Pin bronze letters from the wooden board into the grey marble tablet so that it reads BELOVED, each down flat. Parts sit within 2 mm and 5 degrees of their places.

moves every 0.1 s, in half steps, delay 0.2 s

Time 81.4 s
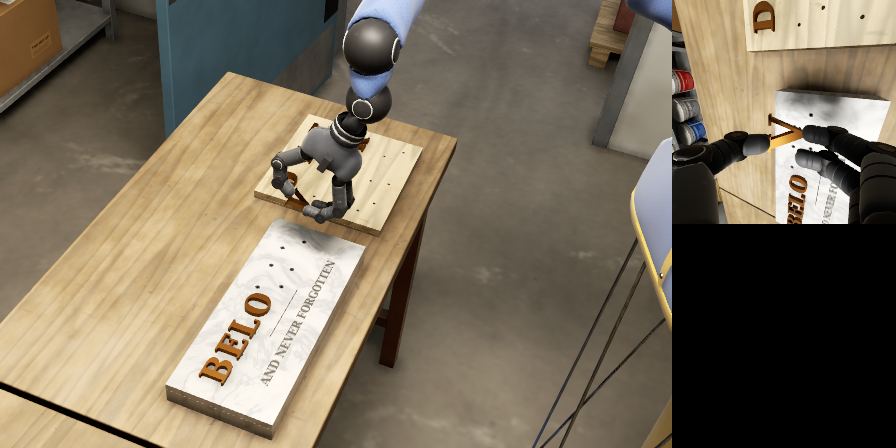C544 R506766536462592501586536463032t500472659i515530661m485524659e571643633

R467514408497500466500e424504402
R472526420499500466500m500501500
R477530436502500470500
R485532457502500476500
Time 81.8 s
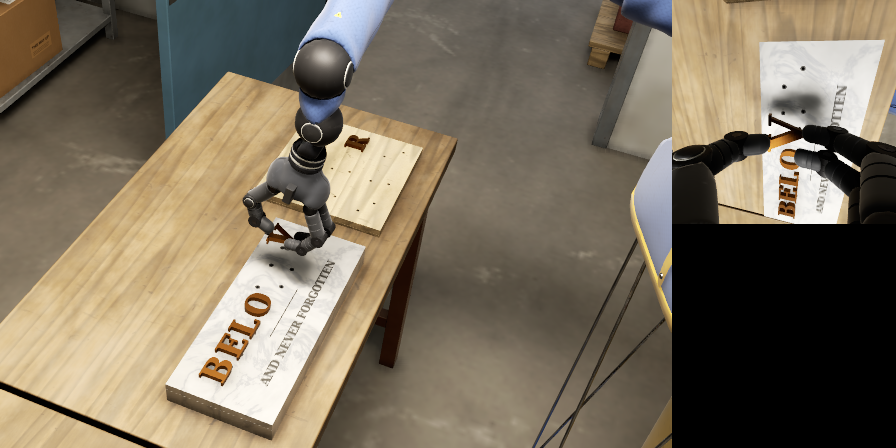C544 R499770515484599498592515463032t500472659i515530661m485523659e554643612

R492532475503500484500t500503499i500494498m500501501
R499526488t500502499i500495498m500502501
R502518496
R502512500500500500500m500501500
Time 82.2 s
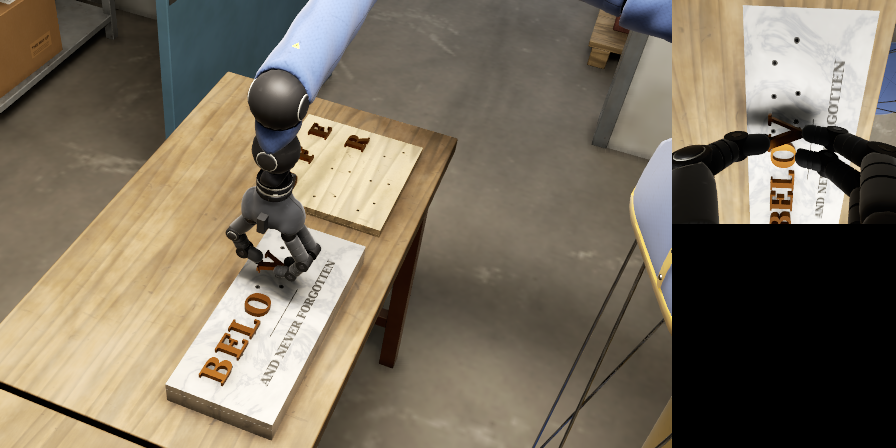C544 R496778507500600500593500463033t500472659i515530661m485524659e544647596

R502510498
R502510498
R502508498
R502502498
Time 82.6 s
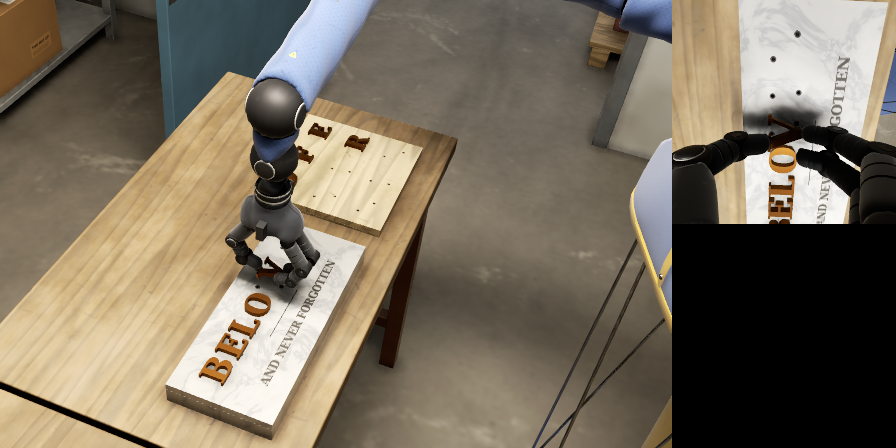C544 R496781507500600500593500463033t500472659i515530661m485525659e543650595

R502500498
hold
hold
hold
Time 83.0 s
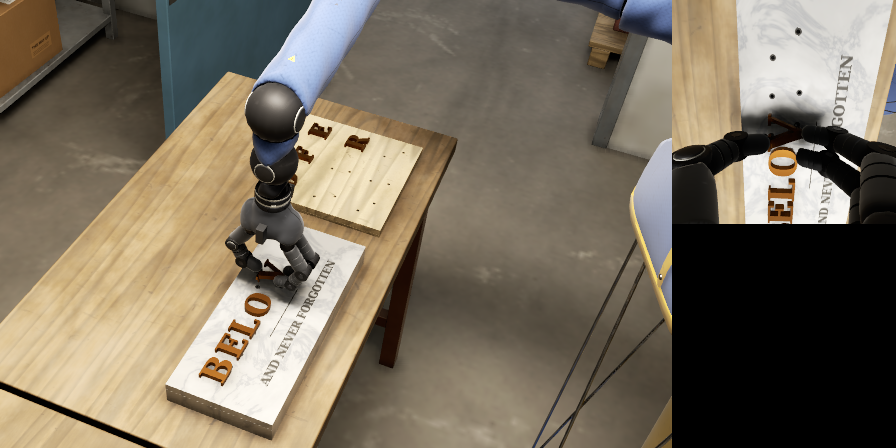C544 R496783507500600500593500463033t500472659i515530661m485525659e543651595

R502498498
R500502500
R500506500500502500500
R500508498
R500508498
R502508498
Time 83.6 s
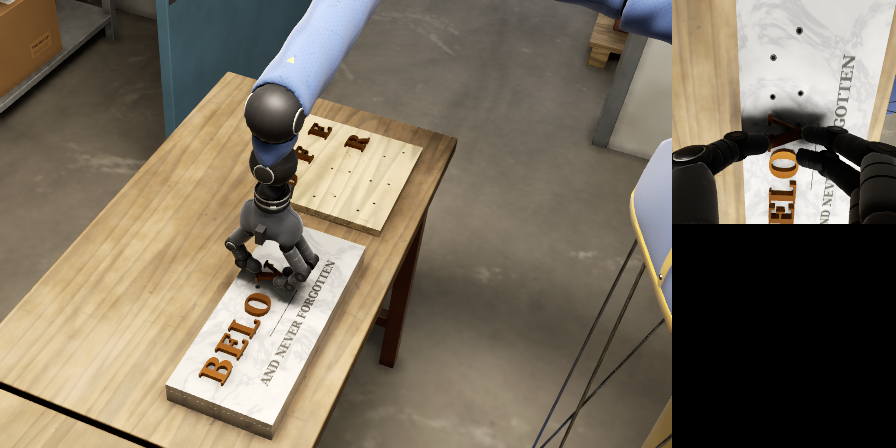C544 R496784507500600500593500462033t500472659i515530661m485525659e543652595

R502508498e498506496
R502508498e496502496
R502508498
R502508498
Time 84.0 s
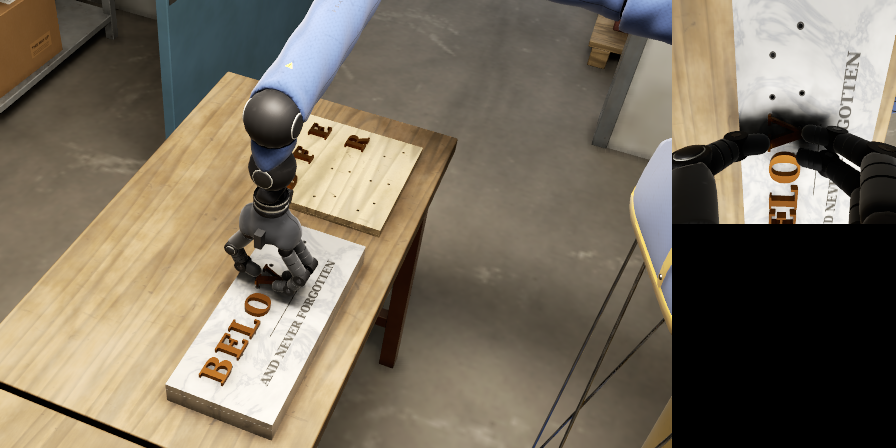C544 R496786507500600500592500462033t500472659i515530661m485525659e543653594

R502508498
R502504498
R502504498
R502504500
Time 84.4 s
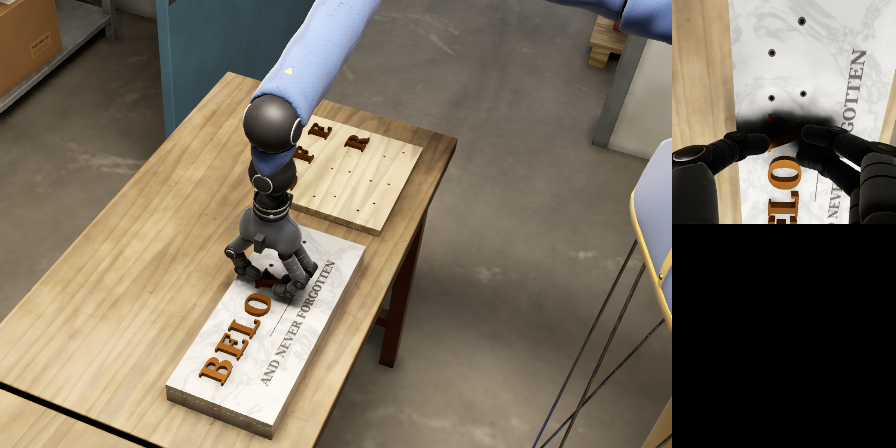C544 R496788507500600500592500462033t500472659i515530661m485525659e542654593

R502504500
Rt500504499i500495499m500499500
R502504498
R502498498t500505499i500494499
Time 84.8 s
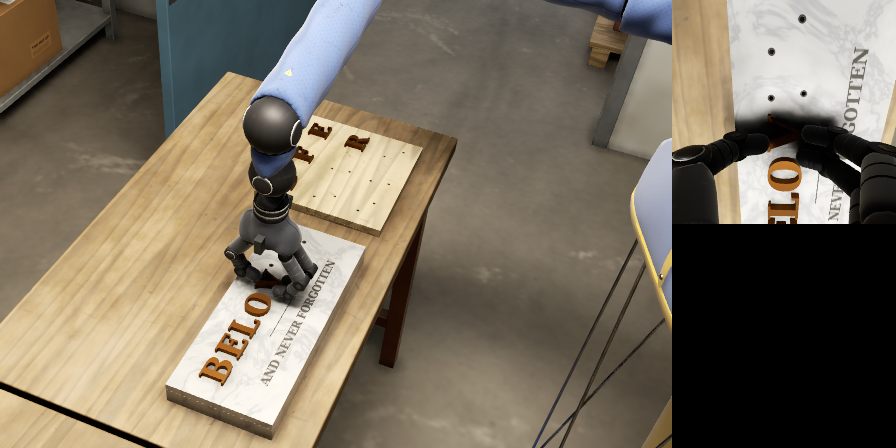C544 R496789507500600500592500462034t500472659i515530660m485525659e542655593

Rm500499500
Rt500505498
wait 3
R502496498i500493498
hold
hold
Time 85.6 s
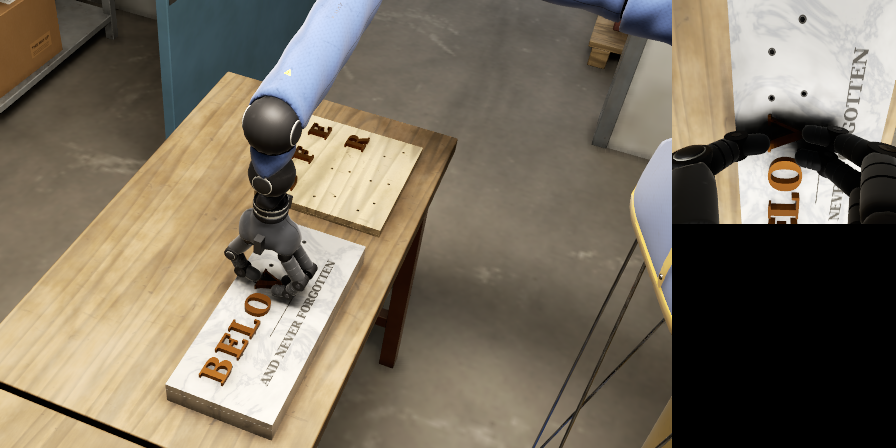C544 R496789507500600500592500462033t500472659i515530660m485524659e542654593

hold
R502498498t500503499i500495499
Rt500501500i500499500
Rt500499500i500501500m500501500
Rt500497500i500503500m500503500
Rt500496500i500504500m500504500
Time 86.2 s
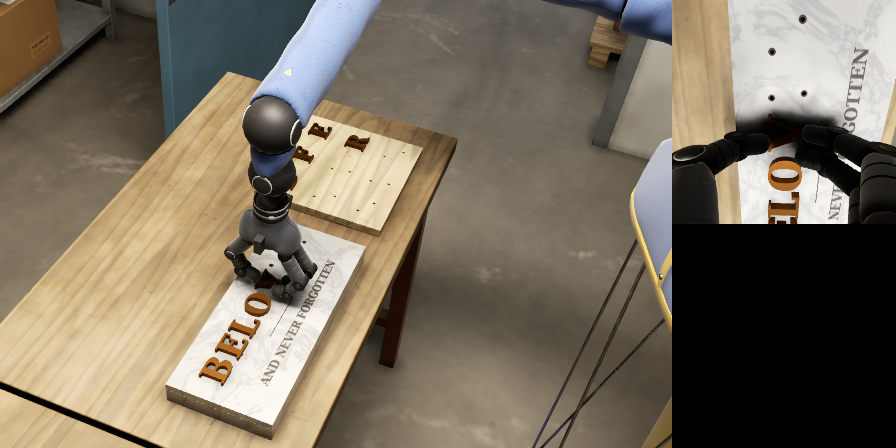C544 R496789507500600500592500462033t500472659i515530661m485524659e542654593

R504498500t500494500i500506502m500508500
Rt500493502i500505503m500509503
Ri500503502
Rt500497501
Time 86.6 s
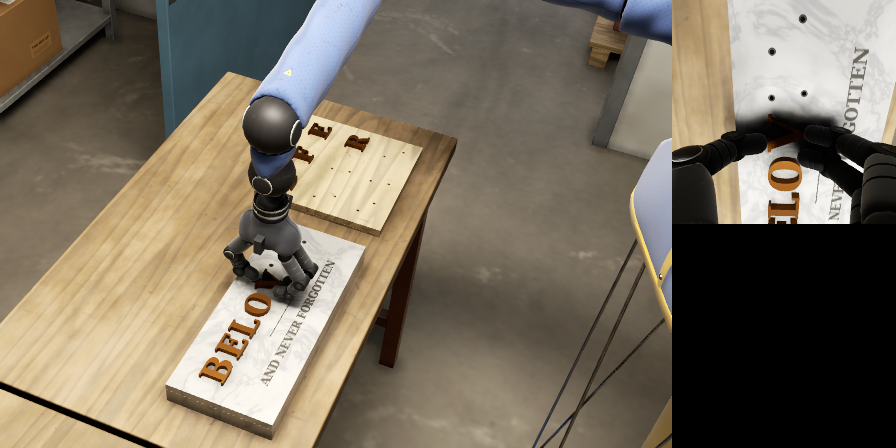C544 R496789507500600500592500462041t500468659i515534661m485528659e543654593

Ri500500499m500502501
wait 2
R502488498
R502474500
R505458510498500506500
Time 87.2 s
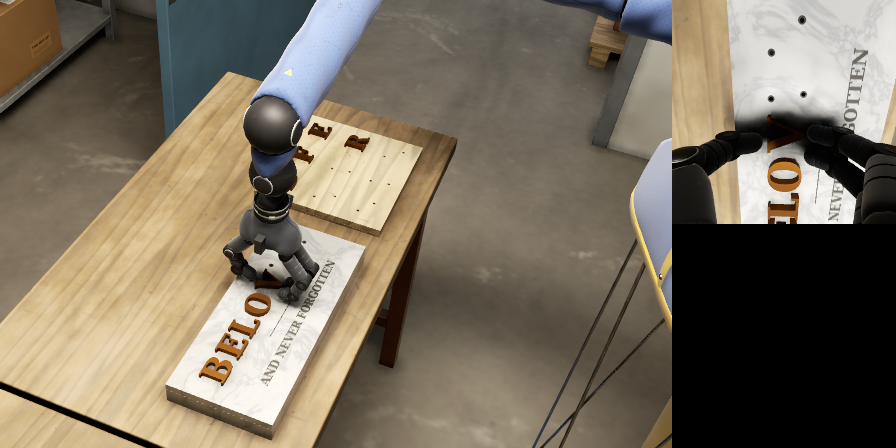C544 R496789507500600500592500462051t500463661i515536662m485536662e543654593

R508450527499500512500
R517452557500500520500
R520460581500500526500e562478599
R526470596501498532500e579484614
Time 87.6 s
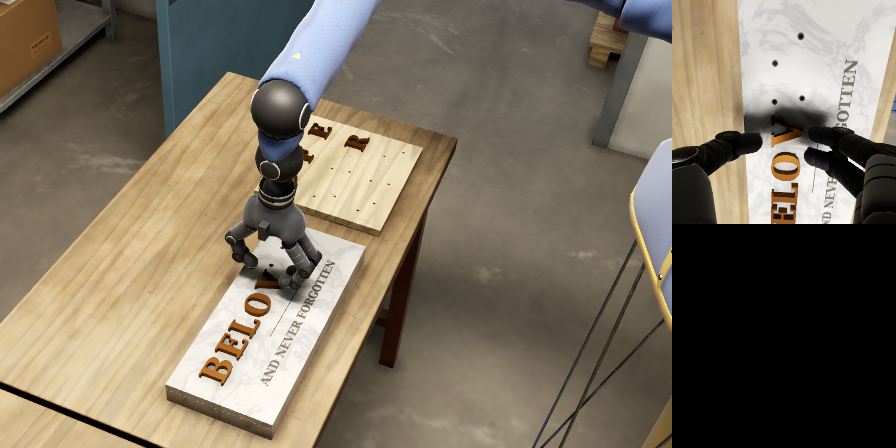C544 R496782511496600499592504462051t500463661i515536662m485536662e546650599

R524476598501498534500e583494608
R526484602505500534500e589506605
R522484599507500534500e588508595
R524492600510500527500
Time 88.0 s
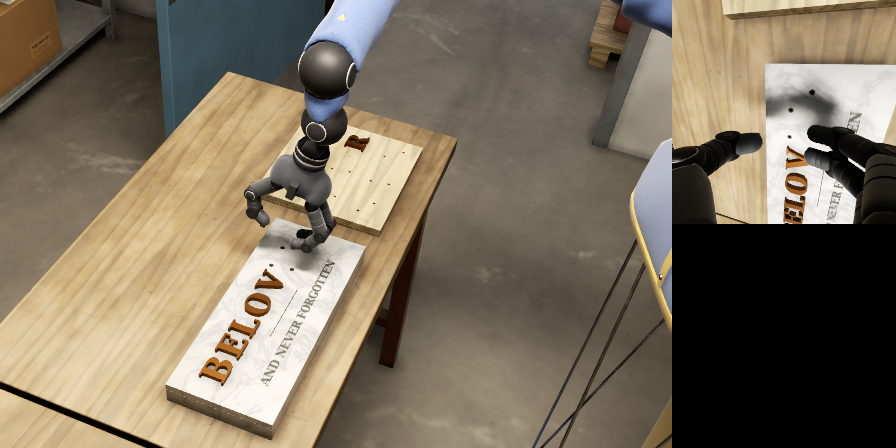C544 R500775531473596499589525463051t500463661i515536662m485536662e561646622

R524492600510502521500
R522494601511502513500
R520496603510502505500e579506560
R520498603510502501500e579502554
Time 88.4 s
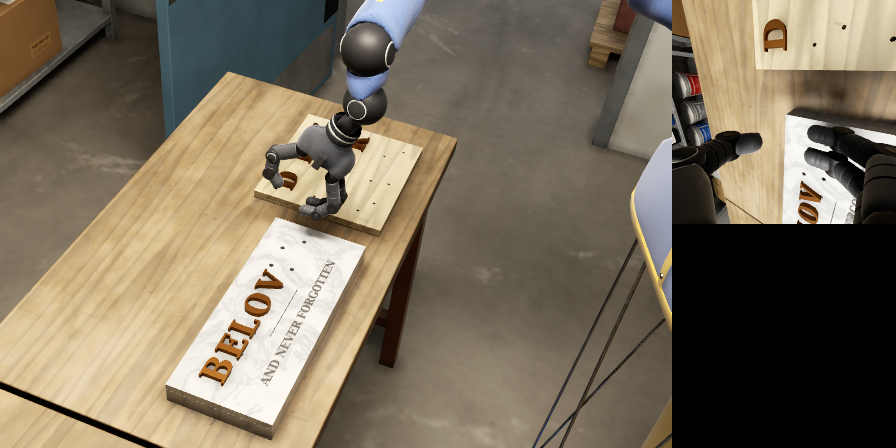C544 R504773553454589505582544464051t500463661i515536662m485536662e580648641

R520498599510502499500e572504548
R520500601510502495500e572504542
R518502601507502493500e569502539
R520504603505500488500e567504537
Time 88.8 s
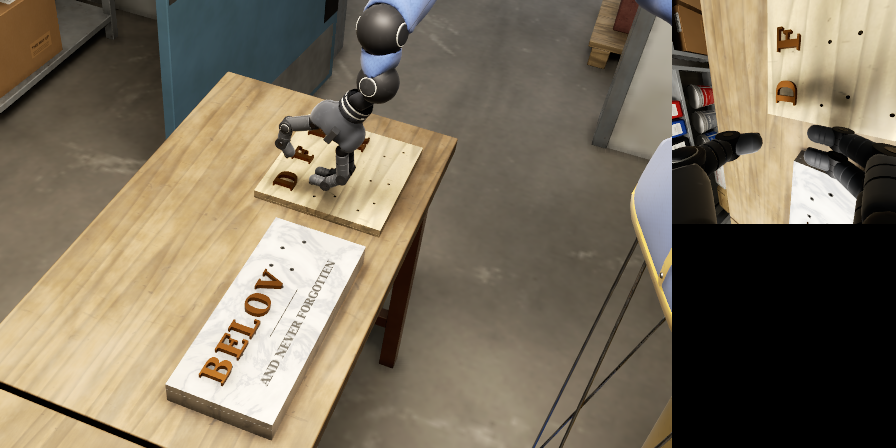C544 R508773576453587512581549467051t500463661i515536662m485536662e596648653

R518504601503500482500e556500528
R516508601498502474500e542498519
R516512601493502468500e527500512
R514514599489500467500e517498507
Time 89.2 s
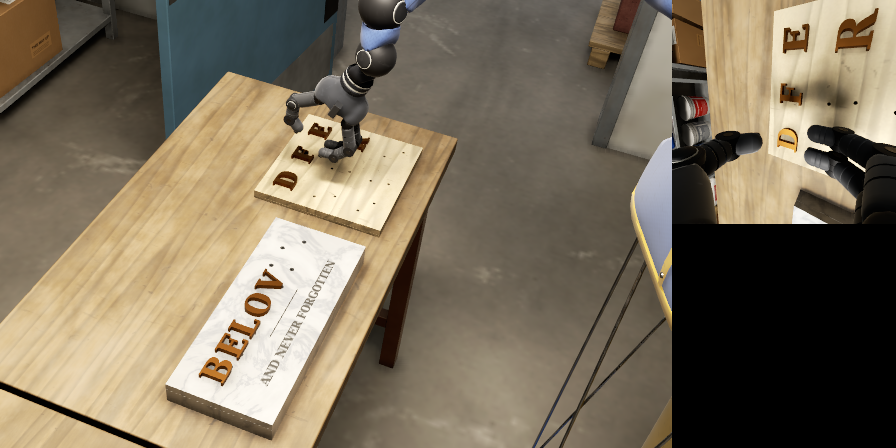C544 R511774599461591515585542469051t500463661i515536662m485536662e611648660

R516520597487500467500
R513524583487500469500
R510528571488500473500
R506532550490500481500e477526492
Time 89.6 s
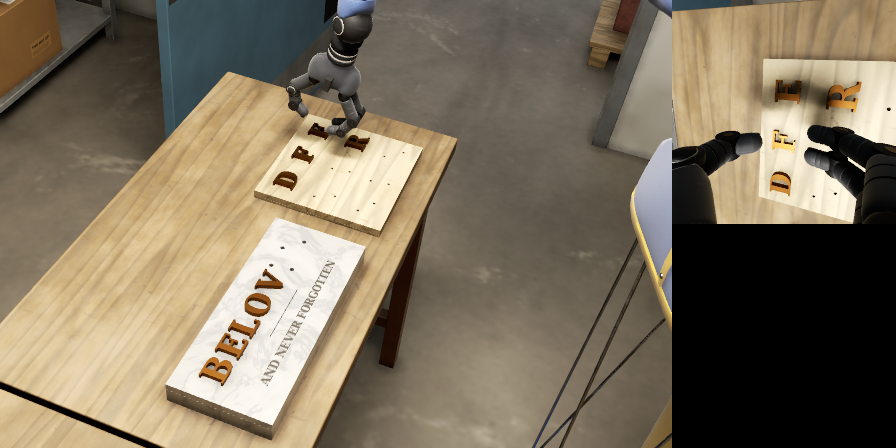C544 R515778621483598508592518466051t500463661i515536662m485536662e616648663

R507534532493500487500
R505528514
R502516504
R504508498502500500500
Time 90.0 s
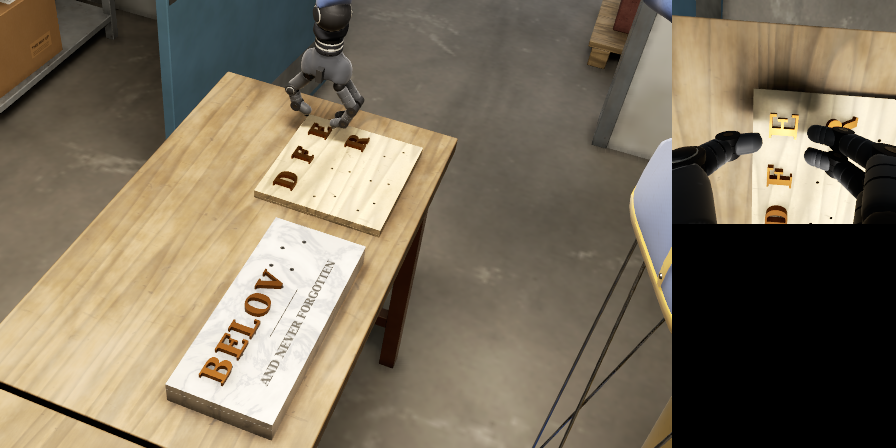C544 R516786633499600500594500466051t500463661i515536662m485536662e612652661

hold
hold
hold
hold
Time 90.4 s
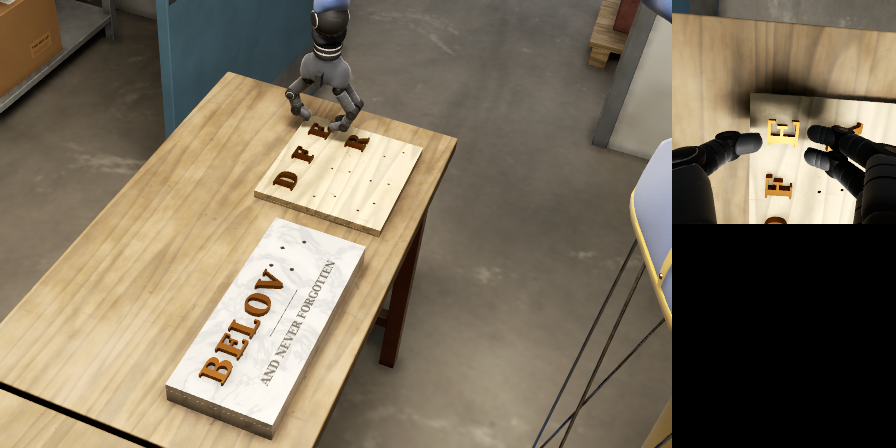C544 R517789634500600500594500466051t500463661i515536662m485536662e610653660

R502502496
R500508496500502500500
R500512496
R502516498500502500500
R504516498
